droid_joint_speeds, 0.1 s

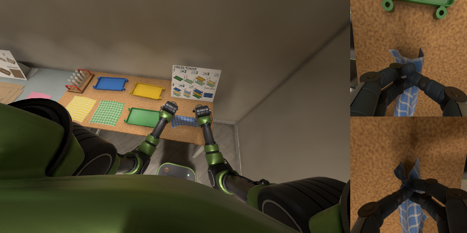R joints -22 5 93 -12 -59 -162, 538 -60 132, 0 0 -100, -99 -10 0, 0, tips 0 -2 143, 12 11 143, -12 6 146. L joints -15 0 99 -15 -61 -157, 520 132 133, 0 0 -100, 99 10 0, 0, tips 0 6 140, 12 2 141, -12 5 144. Torso joints 826. Base. Camera 96 15 962, 45 10 -89, 22 -97 0

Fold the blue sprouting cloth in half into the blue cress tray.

[0.00, 0.01, 0.17, 0.02, -0.18, -0.04, 1.00, 0.000, 0.000, 0.000, 0.000, 0.000, 0.000, 0.000, 0.000, 0.000, -0.01, 0.01, 0.18, 0.02, -0.18, -0.04, 1.00, 0.000, 0.000, 0.000, 0.000, 0.000, 0.000, 0.000, 0.000, 0.000, 0.000, 0.000, 0.000, 0.00]
